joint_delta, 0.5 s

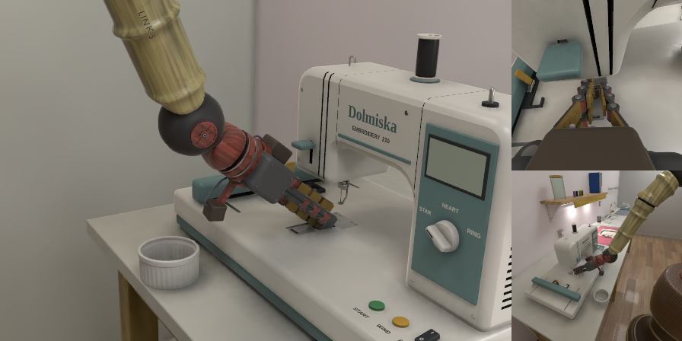R joints -40 9 53 92 19 -27 -3, 589 414 92, 69 38 -61, 41 -91 -11, 11. Torso joints 247. Camera 399 -497 472, 9 94 -32, 100 -9 2

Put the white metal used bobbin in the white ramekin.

R494462530532473430531497
